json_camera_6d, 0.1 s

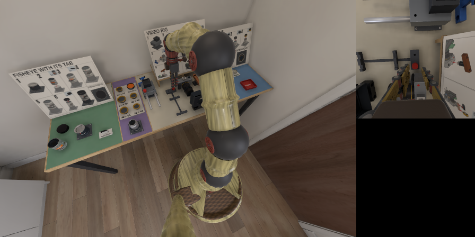R -37 -262 861, -1 48 88, -38 -81 44, 36. Base. Camera 713, 0 -49 -87
{"arm": {"position": [-0.037, -0.262, 0.861], "rotation": [-0.924, 0.332, -0.190, -0.383, -0.810, 0.445], "gripper": 0.036}, "base": [0.000, 0.000, 0.000]}

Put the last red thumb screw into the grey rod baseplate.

{"arm": {"position": [-0.036, -0.255, 0.871], "rotation": [-0.924, 0.332, -0.191, -0.383, -0.810, 0.445], "gripper": 0.036}, "base": [0.000, 0.000, 0.000]}
